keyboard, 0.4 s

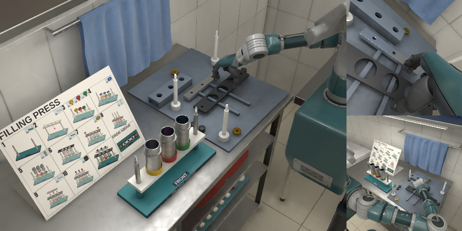R 192 970 1231, 1 100 1, -75 1 66, 70, tips 15 4 124, 24 89 125, 6 90 126, -10 40 66, -22 39 60. Base. Camera 1036, -1 68 73, 100 1 0

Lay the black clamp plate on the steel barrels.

> a14 f16 s12 i6 l5 x3 thumb 0 3 0 index 0 -3 0 middle 0 -3 0
